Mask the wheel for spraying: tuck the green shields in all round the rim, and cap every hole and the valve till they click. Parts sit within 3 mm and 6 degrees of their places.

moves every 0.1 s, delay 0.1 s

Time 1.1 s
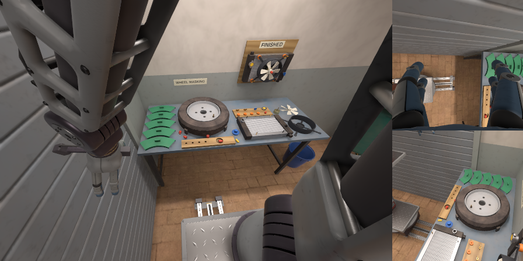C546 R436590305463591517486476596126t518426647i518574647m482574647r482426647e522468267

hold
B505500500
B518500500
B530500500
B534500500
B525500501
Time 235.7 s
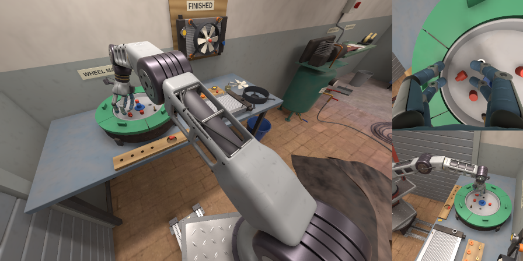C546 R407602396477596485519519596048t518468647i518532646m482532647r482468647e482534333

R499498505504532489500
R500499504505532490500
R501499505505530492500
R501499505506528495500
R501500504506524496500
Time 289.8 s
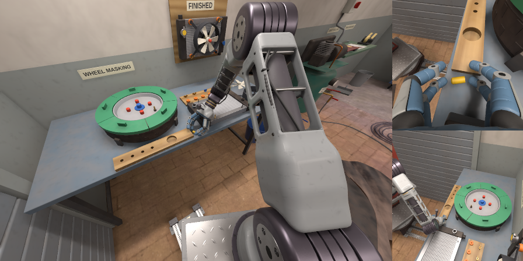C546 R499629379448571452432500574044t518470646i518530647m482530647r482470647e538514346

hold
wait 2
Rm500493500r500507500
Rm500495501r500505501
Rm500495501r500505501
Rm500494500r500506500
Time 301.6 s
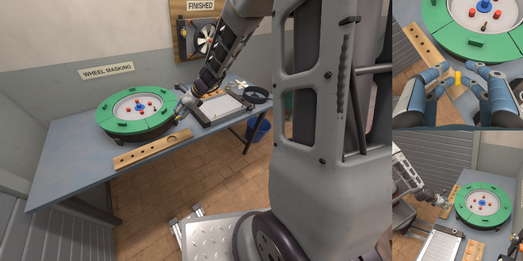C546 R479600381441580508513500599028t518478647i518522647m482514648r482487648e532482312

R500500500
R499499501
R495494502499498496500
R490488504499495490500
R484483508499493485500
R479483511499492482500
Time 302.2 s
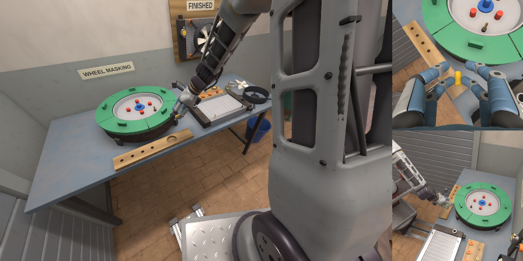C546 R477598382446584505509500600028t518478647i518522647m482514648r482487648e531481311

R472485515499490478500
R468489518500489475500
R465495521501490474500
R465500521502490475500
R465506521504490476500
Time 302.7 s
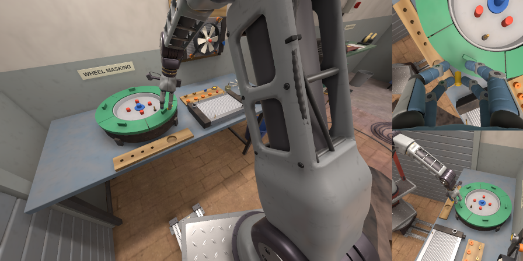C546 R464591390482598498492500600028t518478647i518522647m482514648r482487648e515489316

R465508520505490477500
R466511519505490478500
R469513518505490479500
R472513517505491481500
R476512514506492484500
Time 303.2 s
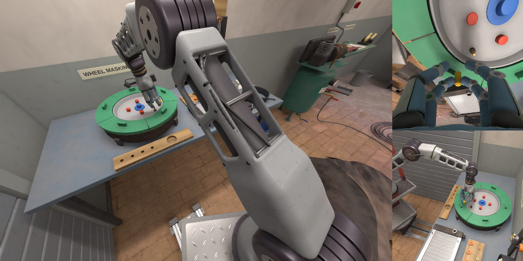C546 R446596401526596507473501596028t518478647i518522647m482514648r482487648e487518327

R481511511505494487500
R486508508504496490500
R491506506503497493500
R494503503502498496500
R497502502
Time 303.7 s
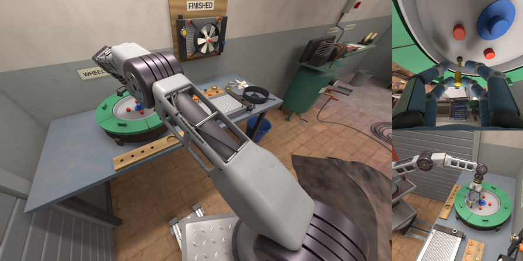C546 R439600406542589516465500594028t518478647i518522647m482514648r482487648e477534328

hold
hold
hold
hold
R497503499
R495506499
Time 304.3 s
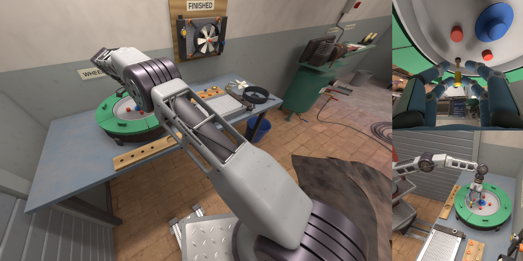C546 R438600406544589517464500593028t518478647i518522647m482514648r482487648e476536329

R496508499
R498509500
R499510500
R500511500
R501510500
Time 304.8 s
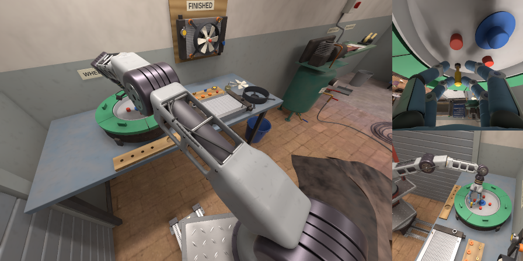C546 R436605406543589517464500593028t518478647i518522647m482514648r482487648e475539329

R500509500
R500506500
hold
hold
hold
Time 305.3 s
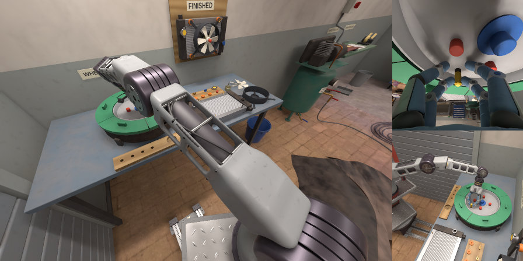C546 R437608406543589517464500593028t518478647i518522647m482514648r482487648e475540329

Rm500503500r500497500
hold
hold
Rm500503500r500497500
Rm500503499
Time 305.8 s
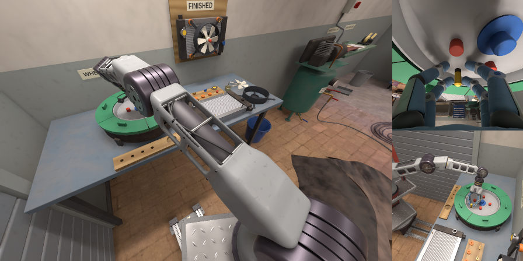C546 R436608406543589517464500593028t518478647i518522647m482517648r482484648e475540329

Rr500497499
Rm500503499r500497499
hold
Rr500497499
hold
Rm500501500
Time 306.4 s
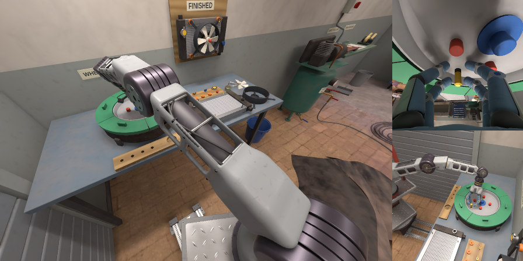C546 R437608406543589517464500593028t518478647i518522647m482520647r482480647e475540329

hold
R500499500500500501500
R501493501498500505500
R502486501496500510500
R503484502496500511500
R502487501496500509500
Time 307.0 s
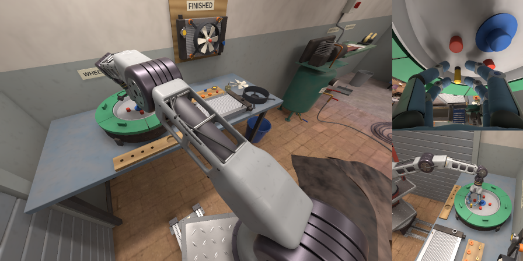C546 R437605406535593513464500593028t518478647i518522647m482521647r482479646e479532329

R501493501498500506500
hold
hold
hold
hold
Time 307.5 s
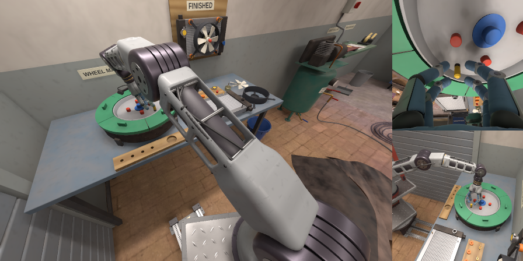C546 R437602407529595511464499593028t518478647i518522647m482521647r482479646e481529330

Rm500481496r500519497
Rm500475490r500524491
Rm500476489r500524490
Rm500486492
hold
Rr500511494
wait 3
R501504500
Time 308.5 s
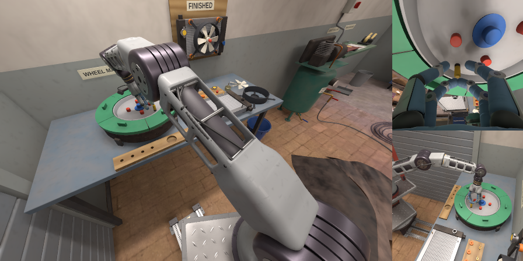C546 R437602407529595511464499593028t518478647i518522647m482505642r482494642e481529330

R502508500
R502510500
R501510500
R501513500
R501516500499500500500r500513494
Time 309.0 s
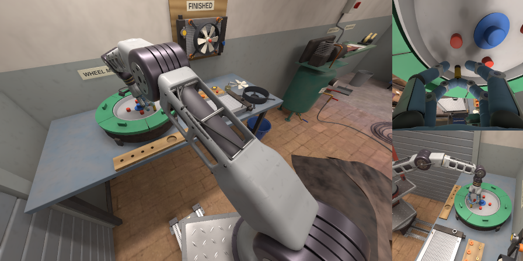C546 R437605407529595512464499593028t518478647i518522647m482505641r482494641e481529330

R501519500m500481491r500520490
R502521500m500480489r500520489
R502521500
R502521500
hold
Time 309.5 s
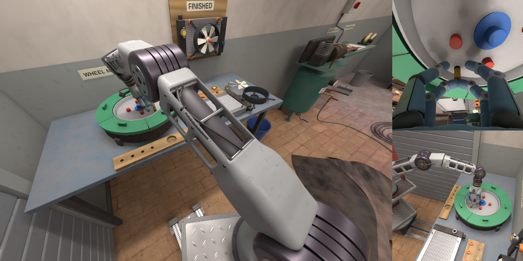C546 R437606407529595513464499593028t518478647i518522647m482505638r482495638e481530330

hold
R501522499
R501524499
R501525499
R502523499
R501515499
R501507499
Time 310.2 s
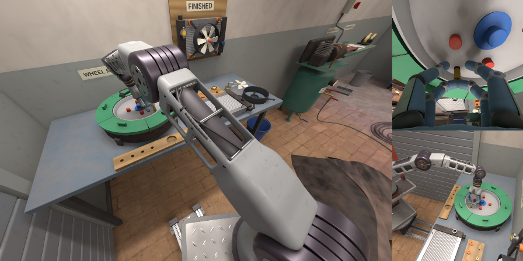C546 R437606407530595513464498593028t518478647i518522647m482505637r482495637e481530330

R501499499
R500494499
R500494500
hold
hold
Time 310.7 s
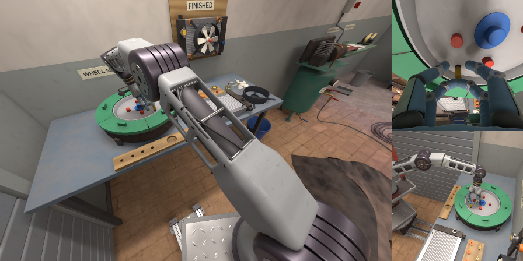C546 R438604406529595511464500593028t518478647i518522647m482505640r482495640e481529330

hold
R500492501499501503500t500499500i500501500m500519506r500482506
R501484502499503507500t500495500i500505500m500523506r500477506
R503476504499507514500t500492500i500508500m500526506r500474506
R504475506498510519500t500490500i500511500m500520503r500480503
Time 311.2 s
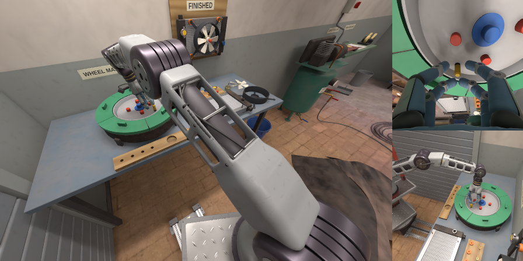C546 R438600407525596510466499594030t518477647i518523647m482515644r482485644e483527330

R506470507498513524500t500489500i500512500m500515501r500486501
R506469508498516526500t500491500m500510500r500491500
R508467509499519526500
R508471511500520526500m500502500
R510473513501522525500
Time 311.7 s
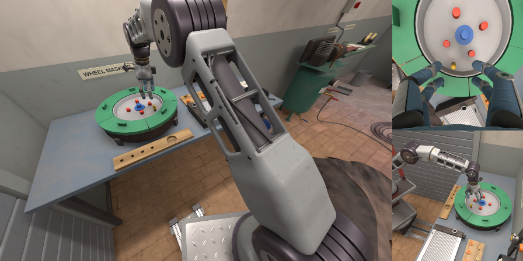C546 R440584411481598507497492600058t518462647i518537647m482538647r482462647e503505327

R512476515501523523500
R513483517501522520500i500501500
R513490518501521518500
R512497516501518515500
R510498513502515511500
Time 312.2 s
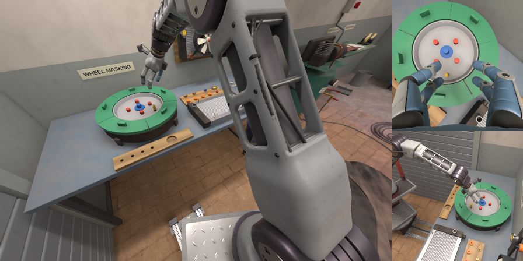C546 R444574419453586521535496594060t518462647i518538647m482538647r482462647e514496324

R507500509501511508500
R505500506501508505500
R503500504
hold
R500501500
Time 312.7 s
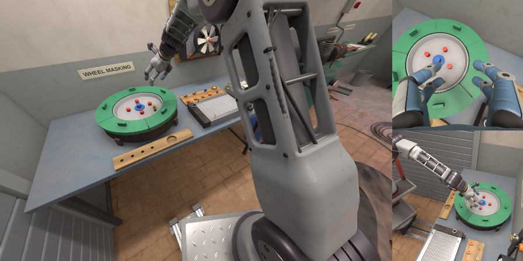C546 R448574424447579532551500586060t518462647i518538647m482538647r482462647e517493322

hold
hold
hold
hold
hold
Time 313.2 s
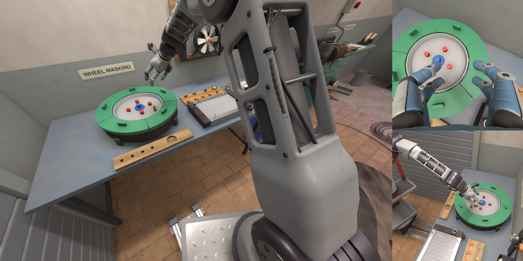C546 R448574424447579532551500586060t518462647i518538647m482538647r482462647e517493322

hold
hold
hold
hold
hold
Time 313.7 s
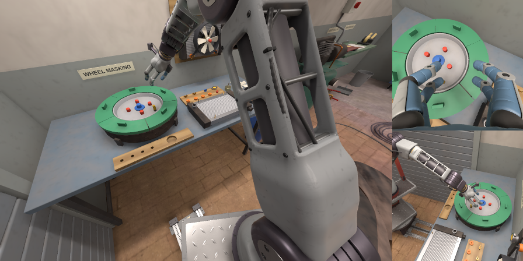C546 R448574424447579532551500586060t518462647i518538647m482538647r482462647e517493322

done
